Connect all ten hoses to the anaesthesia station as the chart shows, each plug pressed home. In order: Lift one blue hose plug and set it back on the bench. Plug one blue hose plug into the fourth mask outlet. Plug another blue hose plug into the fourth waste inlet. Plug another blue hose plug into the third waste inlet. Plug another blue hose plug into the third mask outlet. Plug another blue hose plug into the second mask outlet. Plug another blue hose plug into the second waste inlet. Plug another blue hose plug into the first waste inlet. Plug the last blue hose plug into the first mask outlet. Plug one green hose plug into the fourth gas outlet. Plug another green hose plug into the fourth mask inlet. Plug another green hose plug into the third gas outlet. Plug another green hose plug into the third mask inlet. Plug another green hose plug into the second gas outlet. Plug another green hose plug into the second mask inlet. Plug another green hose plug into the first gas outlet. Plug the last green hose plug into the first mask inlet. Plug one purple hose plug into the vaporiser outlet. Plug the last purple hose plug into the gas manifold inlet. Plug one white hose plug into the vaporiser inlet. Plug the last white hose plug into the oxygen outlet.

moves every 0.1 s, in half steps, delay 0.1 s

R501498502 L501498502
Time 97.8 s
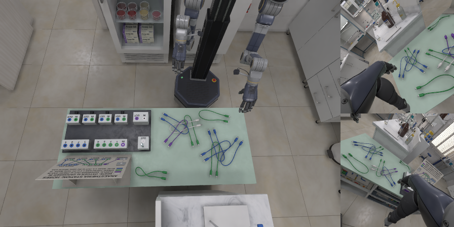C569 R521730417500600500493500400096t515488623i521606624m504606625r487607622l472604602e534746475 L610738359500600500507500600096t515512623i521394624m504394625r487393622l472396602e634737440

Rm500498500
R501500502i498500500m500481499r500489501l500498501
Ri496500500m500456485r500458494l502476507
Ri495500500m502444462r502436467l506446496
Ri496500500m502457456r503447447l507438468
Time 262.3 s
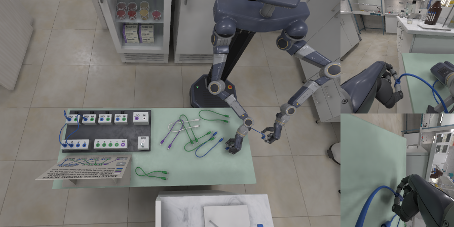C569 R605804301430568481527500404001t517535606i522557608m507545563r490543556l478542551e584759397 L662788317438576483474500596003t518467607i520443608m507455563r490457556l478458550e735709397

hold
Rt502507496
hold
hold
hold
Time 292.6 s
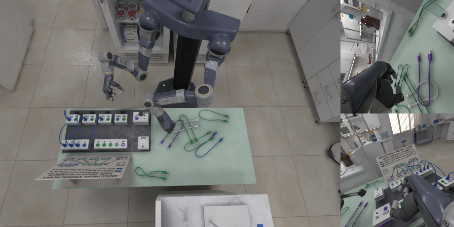C569 R434743363562564456442500419016t517525607i517569608m507544574r490540566l478539559e453774429 L514770330554583516471500596011t517471606i518434608m506457575r490460566l479461560e549702351

B488539570
B488538571
B488537569
B489535563
B491530555
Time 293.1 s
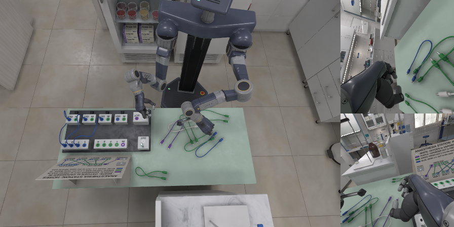C569 R486743340572565474466500406016t517525607i517569608m507544574r490540566l478539559e486774409 L571770330547583530447500585011t517471606i518434608m506457575r490460566l479461560e598702359

B493524545
B495518532
B497510518
hold
hold
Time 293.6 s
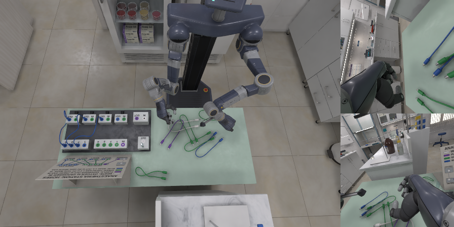C569 R513743335574565483478500402016t517525607i517569608m507544574r490540566l478539559e507774402 L598770336543583536436500577011t517471606i518434608m506457575r490460566l479461560e626702370

hold
hold
hold
L505516483e484496499
L504534460e471504498
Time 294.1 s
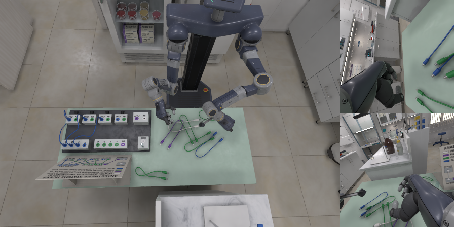C569 R511743335575565483478500403016t517525607i517569608m507544574r490540566l478539559e507774402 L597770335543583536436500577011t517471606i518434608m506457575r490460566l479461560e625702370

L505546444e469530496
L508560435e460548496
Re500498498 L508572439498502500500e459562498
L507576452
L505566475
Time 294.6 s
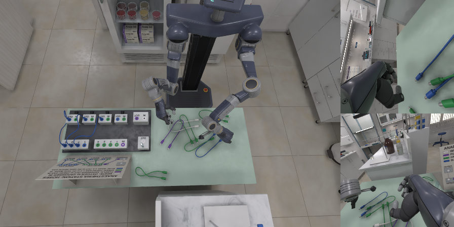C569 R511743334575565483478500403016t517525607i517569608m507544574r490540566l478539559e507774402 L599787319543583536436500577011t517471606i518434608m506457575r490460566l479461560e616711369

L503548493
L500524502
L501506504
hold
hold
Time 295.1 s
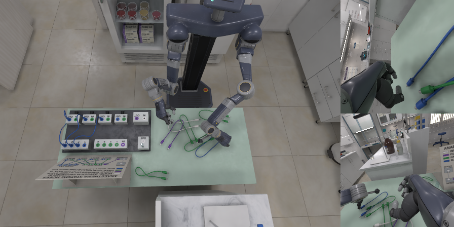C569 R511743335575564483478500403016t517525607i517569608m507544574r490540566l478539559e507774402 L599795317543583535437500577011t517471606i518434608m506457575r490460566l479461560e611720370

L498518500500508500500
L496536499500516500500
L496538499500514500500
L498532500
L500526502
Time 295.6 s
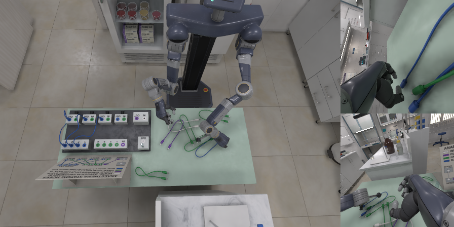C569 R511743335575564483478500403016t517525607i517569608m507544574r490540566l478539559e507774402 L598803316546583532444500583011t517471606i518434608m506457575r490460566l479461560e611723371

L501522504
L500516502
L500510502
L502504502500502500500
hold
